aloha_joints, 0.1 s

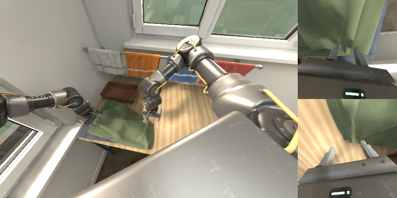R joints 89 22 -122 122 -62 -17 42, 384 -176 106, 0 0 -100, 59 81 0, 80. L joints 88 16 -126 83 -53 2 16, 543 180 63, 0 0 -100, -60 80 0, 44. Torso joints 795. Base. Head -25 53. Camera 118 -31 723, 55 -26 -79, -42 -91 0
[1.528, 0.278, -2.198, 1.449, -0.929, 0.032, 0.272, 0.40, 1.561, 0.386, -2.126, 2.135, -1.088, -0.295, 0.741, 0.73, 0.795, 0.000, 0.000, 0.000, -0.436, 0.918]

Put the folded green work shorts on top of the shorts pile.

[1.497, 0.270, -2.209, 1.416, -0.907, 0.023, 0.238, 0.40, 1.562, 0.387, -2.126, 2.136, -1.088, -0.295, 0.741, 0.73, 0.795, 0.000, 0.000, 0.000, -0.436, 0.918]
